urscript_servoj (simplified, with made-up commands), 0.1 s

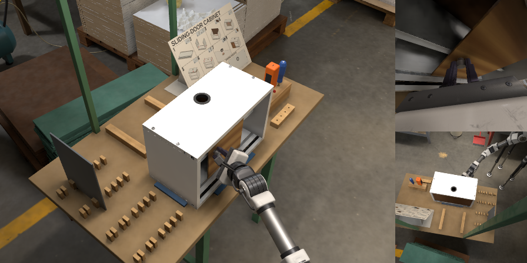R joints 54 41 -66 87 -142 33 -54, 963 -44 137, 90 26 -35, 44 -49 76, 21. Torso joints 667. Base. Camera 157 160 1114, 68 -11 -72, -16 -99 1
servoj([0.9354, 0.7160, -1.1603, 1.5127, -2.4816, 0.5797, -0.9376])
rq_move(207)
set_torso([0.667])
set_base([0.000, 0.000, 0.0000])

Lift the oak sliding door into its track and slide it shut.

servoj([1.0179, 0.7571, -1.2896, 1.5018, -2.1620, 0.4229, -1.1579])
rq_move(255)
set_base([0.000, 0.000, 0.0001])
